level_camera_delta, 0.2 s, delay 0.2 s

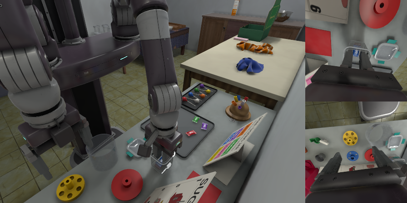R -200 328 232, 0 100 0, 60 0 80, 94. L 28 431 297, 0 100 -1, -73 1 68, 23. Base. Camera 468, 0 59 81, 100 0 0

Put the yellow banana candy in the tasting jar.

R500500500500500500500 L500469502 B500500500
